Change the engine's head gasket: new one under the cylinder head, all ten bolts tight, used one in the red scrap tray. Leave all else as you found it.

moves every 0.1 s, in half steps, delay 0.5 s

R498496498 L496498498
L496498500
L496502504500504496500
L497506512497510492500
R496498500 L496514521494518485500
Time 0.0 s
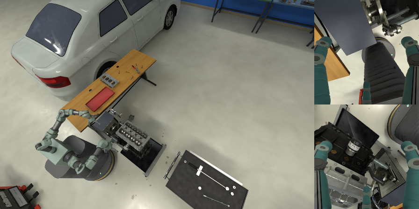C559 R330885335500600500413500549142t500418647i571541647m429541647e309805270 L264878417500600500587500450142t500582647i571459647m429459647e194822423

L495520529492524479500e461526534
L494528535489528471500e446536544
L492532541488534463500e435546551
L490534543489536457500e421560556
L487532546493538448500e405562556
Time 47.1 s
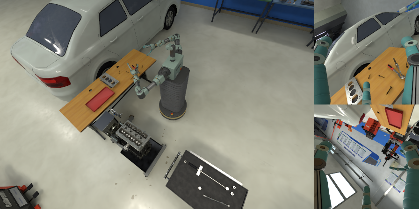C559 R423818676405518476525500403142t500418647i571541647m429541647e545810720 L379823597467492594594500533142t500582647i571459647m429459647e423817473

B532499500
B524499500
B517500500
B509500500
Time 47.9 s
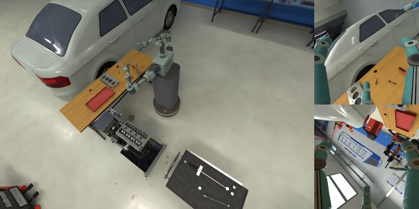C559 R395818693405518475525500403142t500418647i571541647m429541647e516810738 L351823614467492594594500533142t500582647i571459647m429459647e393817491

hold
R509534489499500506500t500505500i496498500m504498500 L516526522498502498500t500495500i496503500m504503500
R519566474497500512500t500512500i490494500m510494500 L537552542496502498500t500488500i490506500m511506500
R530594463496500517500t500511500i490494500m510494500 L556576558494504499500t500488500i490506500m510506500
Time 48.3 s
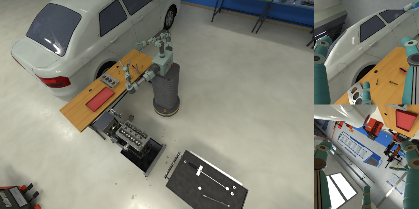C559 R395818693405517475525500403142t500418647i571541647m429541647e514810739 L351823614467491594594500533142t500582647i571459647m429459647e391817492

R532596462494500519500t500509499i491495499m509495499 L557580562492504499500t500491500i490505500m509505500
R532598462494500519500t500506500i491495500m509495500 L557582564492504499500t500494500i490505500m509505500
R532600462494500519500t500505500i490494500m510494500 L555582565492504497500t500495500i490505500m510505500
R523576471497500514500t500506500i490494500m510494500 L557584564494504497500t500495500i491506500m509505500
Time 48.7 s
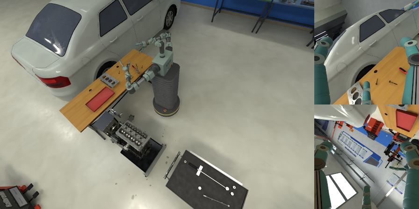C559 R395823692404515475525500403136t500424647i566538647m434538647e514816739 L353827618468492594595500532136t500576647i566462647m434462647e389818495

R514542482t500507500i490494500m510494500 L557584564494504497500t500493500i491506500m509506500
R505510493t500508500i490494500m510494500 L557584564492504497500t500492500i490506500m510506500
Rt500508500i490494500m510494500 L555584565492504499500t500492500i490506500m510506500
Rt500508500i490494500m510494500 L555584565492506499500t500492500i490506500m510506500e479552585
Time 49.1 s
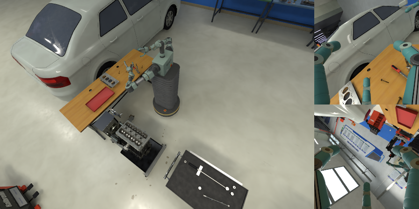C559 R400837686403505475525500403114t500434647i555532647m445532647e517833736 L361839627470496595595501530113t500566647i555468647m445468647e384822502

Rt500508500i490494500m510494500 L555582563494506499500t500492500i490506500m510506500
Rt500509500i489494500m511494500 L543560548494504497500t500492500i489506500m511506500
Rt500511500i489494500m511494500 Lt500490500i489506500m511506500
Rt500512500i489494500m511494500 Lt500488500i495503500m506503500
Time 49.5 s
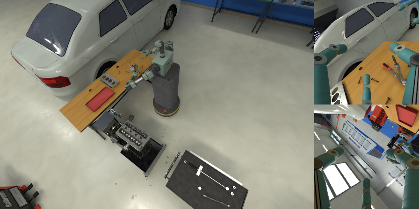C559 R402845683403500475525500403089t500442647i543525647m457525647e521847731 L371855639472501596596500528090t500558647i544475647m456475647e378831514

Rt500512500i495497500m505497500 Lt500488500i495503500m505503500
Rt500512500i496498500m504498500 Lt500487500i496502500m504502500
Rt500507500i497498499m503498499 Lt500497499i494503499m505503499
Rt500511496i484491493m516491493 Lt500488496i483510493m518510493
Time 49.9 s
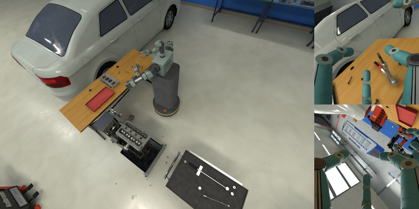C559 R402845684403500475525500403059t500455647i529517647m471517647e521847731 L379868649475506597597500525061t500546647i530483647m470483647e376841529

Rt500505500i499500500m501500500 Lt500497499i498501499m503502499
R500498498t500509497i490494496m510494496 L500496500t500489497i491505496m509505496
Rt500497502i507504503m493504503 Lt500501502i509495503m491495503
Rt500498501
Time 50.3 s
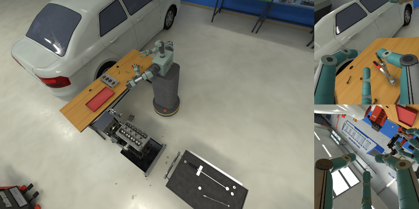C559 R402845683403500475525500403041t500468647i523514647m477514647e521847731 L380868649475506597597500525044t500532647i525486647m475485647e376841529

Rt500497502
L502498498
Lt500501500
R502498498 L502500498
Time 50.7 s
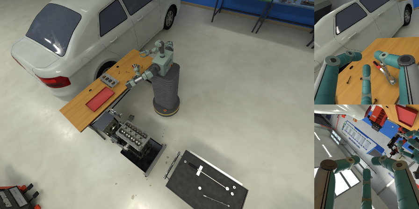C559 R402845684403500475525500403022t500477645i515509644m485509644e521847731 L379868649475506597597500525025t500524644i516491644m484491644e375840529

R502506498e496504502 L502506498e500510502
R502518498e496516502 L502518498e500522502
R502534498e496532502 L502532498e500536502
R502546498e498548500 L502546500e500548502
R502556498e500558498 L502556500e500558504
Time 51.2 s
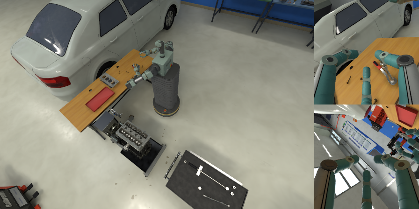C559 R402845684403500475525500403035t500474647i522513646m478513646e521847731 L379868649475506597597500525040t500528647i524486646m476486646e375841529

R502560498e500562496 L502560500e500562504
R502556498e498558498 L502556498e500558502
R502552498e498554500 L502550498e500554502
R502548498e498552500 L502548498e498552502
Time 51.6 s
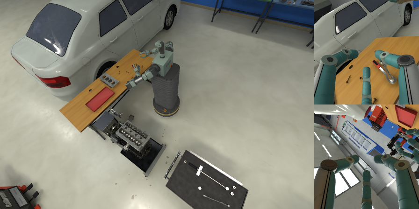C559 R402849683403500475525500403035t500474647i522513646m478513646e521852731 L379872649475506597597500525040t500528646i524486646m476486646e376846529

R502550498e498552500 L502550498e498552502
R502548500e498552500 L502548498e498550502
R502548498e498552500 L502548498e498550502
R502548500e498552500 L502546500e498552502
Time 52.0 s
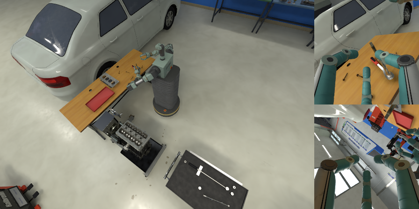C559 R402859683403500475525500403035t500474647i522513646m478513646e521860731 L379882649475506597597500525040t500528646i524486646m476486646e376854529

R502550498e496552500 L502550500e500554502
R502548498e496552500 L502548500e500554502
R502546498e496550500 L502548498e498550502
R502546498e498550500 L502548498e498550502
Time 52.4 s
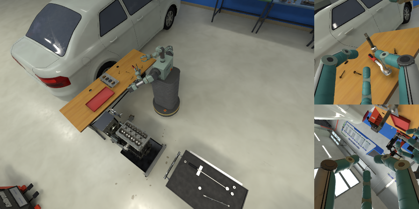C559 R402868683403500475525500403035t500474647i522513646m478513646e521869731 L379891649475506597597500525040t500528646i524486646m476486646e376863529

R502548498e498550500 L502548498e498550502
R502548498e498550500 L500546498e500550502
R502548500e498550500 L500546500e500550502
R502542500e496546502 L500542498e498548502
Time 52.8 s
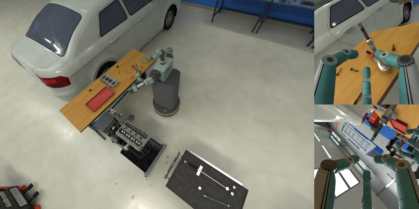C559 R402877683403500475525500403035t500474647i522513646m478513646e521878731 L379900649475506597597500525040t500528646i524486646m476486646e376872529

R502534500e494540505 L502534498e496542502
R502520498e494526505 L502520498
hold
hold
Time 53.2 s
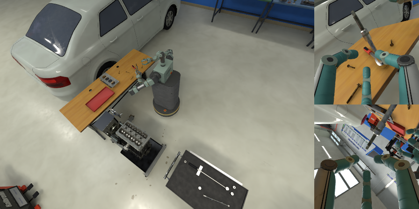C559 R402887683403500475525500403035t500474647i522513646m478513646e521889731 L379910649475506597597500525040t500528646i524486646m476486646e376883529

hold
hold
L502500500
hold
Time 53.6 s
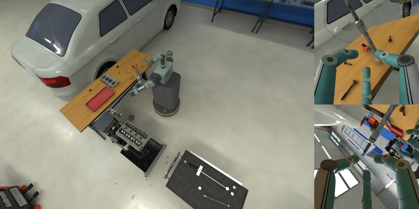C559 R402892683403500475525500403035t500474647i522513647m478513646e521894732 L379916649475506597597500525040t500528646i524486646m476486646e375888529

R489498495 L501500510
R468498487 L497500532
R447498477 L494500555502500502500
R437498472498500500500 L491500567
R435498473 L489502570
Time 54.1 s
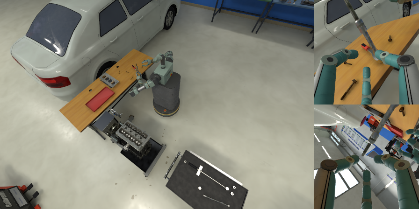C559 R402892683403500475525500403035t500474647i522513647m478513646e521894732 L379916649475506597597500525040t500528646i524486646m476486646e375888529

R435496473 L491502567
R445496476 L494500557
R466496483 L498500534
L499498514
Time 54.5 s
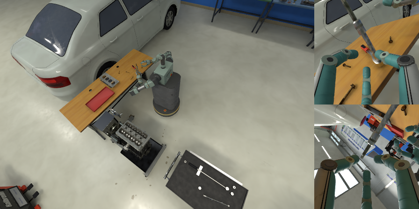C559 R396892681403500475525500403035t500474647i522513647m478513646e515895732 L378916655475505597597500525040t500528646i524486646m476486646e374889534

hold
hold
hold
hold
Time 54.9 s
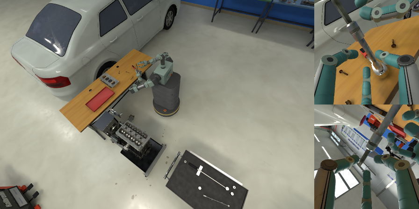C559 R385892677403500475525499403035t500474647i522513647m478513646e502898730 L377917667475505597597500525040t500528646i524486646m476486646e373891545

L499498508
L498498516
L494498523
L495498525
L495498525
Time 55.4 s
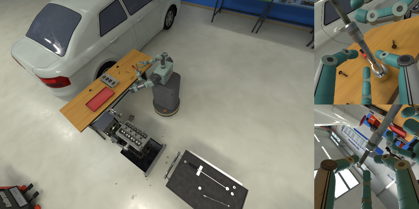C559 R384892677403500475525499403035t500474647i522513647m478513646e500898729 L377917668475505597597500525040t500528646i524486646m476486646e373891547

L495496525
hold
hold
L500498500
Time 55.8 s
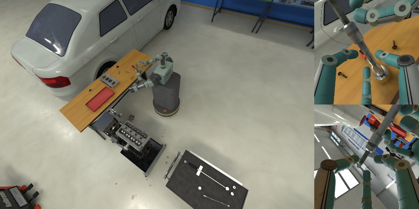C559 R384892677403500475525499403035t500474647i522513647m478513646e500898729 L376917670475505597597500525040t500528646i524486646m476486646e373891549

hold
hold
Lt500496500i497502500m503502500
Lt500495500i496502500m504502500
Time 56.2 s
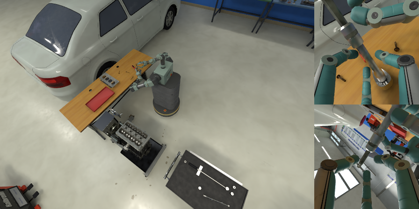C559 R384892677403500475525499403035t500474647i522513647m478513646e500898729 L375917675475505597597500525040t500528646i524486646m476486646e373891553

Lt500495500i496502500m504502500
Lt500495500i496502500m504502500
Lt500495500i496502500m504502500
Lt500495500i496502500m504502500
Lt500499500i496502500m504503500
Lt500501500i496503500m504503500
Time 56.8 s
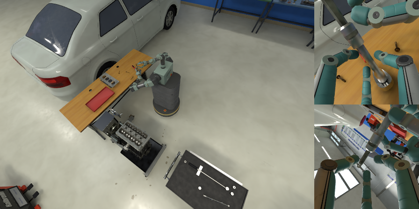C559 R384892677403500475525499403035t500474647i522513647m478513646e500898729 L375917675475505597597500525035t500525647i522487646m478487646e373891553

Li496503500m504503500
Li496503500m505503500
Li495503500m505503500
Li495503500m505504500
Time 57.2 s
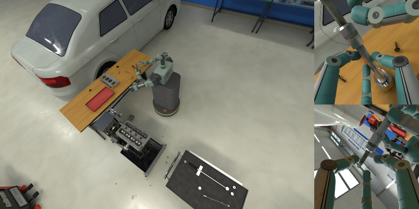C559 R384892677403500475525499403035t500474647i522513647m478513646e500898729 L375917675475505597597500525025t500519647i518489646m482489647e373891553

Li495503499m506504499
Li499502499m506505499
Lm507505498
Lt500493497i492505496m508506495
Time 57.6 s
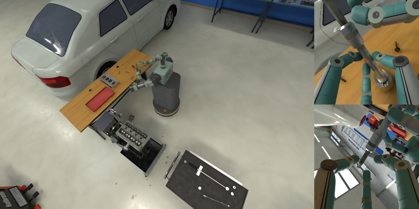C559 R384892677403500475525499403035t500474647i522513647m478513646e500898729 L375917675475505597597500525020t500521647i514492647m486491647e373891553

Lt500479490i476514483m522514482
Lt500468481i465521468m532521467
Lt500466478i466522465m534523463
Li466522464m534523462
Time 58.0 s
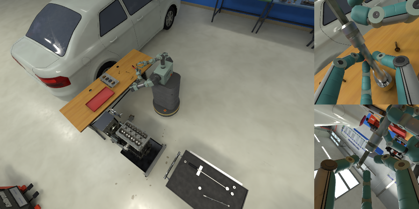C559 R384892677403500475525499403035t500474647i522513647m478513646e500898729 L374917675475505597597500525014t500522647i510493647m491494648e373891553

hold
hold
R493496495
R485496493
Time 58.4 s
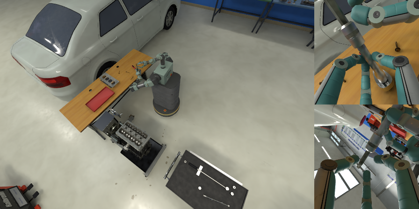C559 R384892677403500475525499403035t500474647i522513647m478513646e500898729 L374917675475505597597500525007t500519646i506494645m495495646e373891553

R477496490 L504498498
R477496490
R477496490
R479494492
R485496495
hold
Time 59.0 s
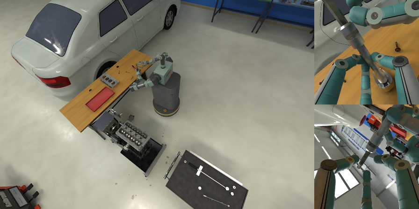C559 R383892676403500475525499403035t500474647i522513647m478513646e499898729 L374917675474505597597500526006t500519646i505495645m496495645e373891554

R500498498
hold
hold
L502498498
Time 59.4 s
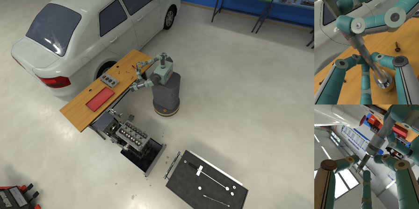C559 R379892675403500475525499403035t500474647i522513647m478513646e495898728 L374917675475505597597500525006t500519646i505495645m496495645e373891554

Rt500504500i497498500m503498500
Rt500505500i496498500m504498500
Rt500505500i496497500m504497500
Rt500505500i496497500m504497500
Rt500505500i496497500m504497500
Rt500505500i496498500m504498500
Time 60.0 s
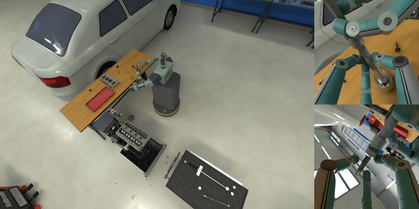C559 R378892675403500475525499403035t500474647i522513647m478513647e494898728 L374917675475505597597500525006t500519646i505495645m496495645e373891554

Rt500501500i495498500m505498500
Ri495497500m505498500
Rt500499499i495497500m505497500 Lm534522463
Ri495497500m505497500
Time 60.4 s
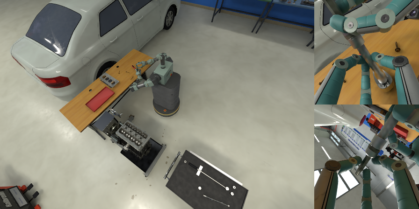C559 R378892675403500475525499403023t500481647i517510647m483510647e494898728 L374917675475505597597500525006t500519646i505495645m496495645e373891554

Ri495497500m505497500
Ri495496500m505496500
Ri495496499m506496499
Rt500512495i485490489m515490489
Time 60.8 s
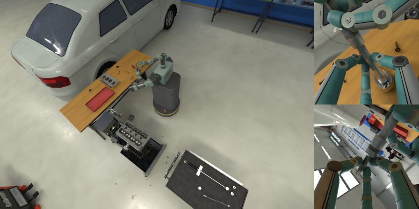C559 R378892675403500475525499403015t500482647i512507647m488507647e494898728 L374917675475505597597500525006t500519646i505495645m496495645e373891554

Rt500525487i471483474m528483474
Rt500533478i463478459m536478459
Ri465479461m535479461
Ri464479461m535479461
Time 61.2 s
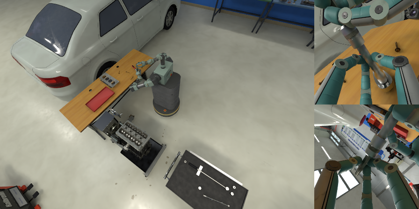C559 R378892675403500475525499403009t500480647i507505648m492505648e494898728 L374917675475505597597500525006t500519646i505495645m496495645e373891554

Rt500531479
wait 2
R502494498
R502492498
R502490498
Rm535478462
R504488498 L502500496
R504486498
R504484498
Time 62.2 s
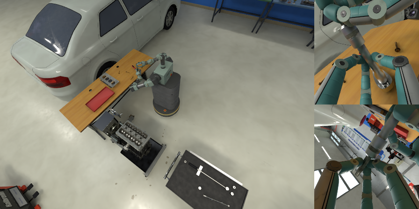C559 R377892675403500475525499403003t500484645i505504646m495504646e493898728 L374917675475505597597500525006t500519646i505495645m496495645e373891554

R502482498
R502482498 L504502498
R502496498 L504502498
R502496500
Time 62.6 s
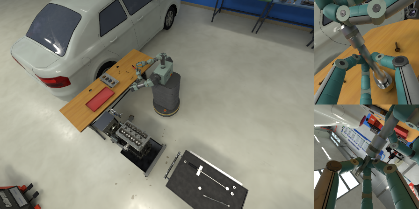C559 R377892675403500475525499403003t500484645i505504646m496504646e493898728 L374917675475505597597500525006t500519646i505495645m496495645e373891554

hold
R502492498
R500492498
R500490498
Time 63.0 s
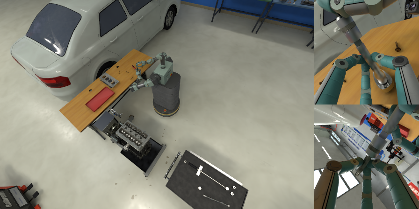C559 R378889675403500475525499403003t500484645i505504646m495504646e493896728 L374917675474505597597500526006t500518646i505495645m496495645e373891554

hold
R502494498
hold
hold
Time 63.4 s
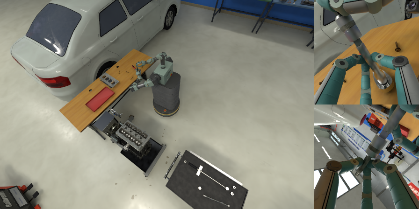C559 R378889675403500475525499403003t500484645i505504646m495504646e493896729 L374917675475505597597500525006t500518646i506495645m496495645e373891554

hold
R502482500 L504500498t500475486i473517476m527518475
R502468500 L504498500t500491496i489507493m510507493
R502454498 Lt500501500i501500500m499500500
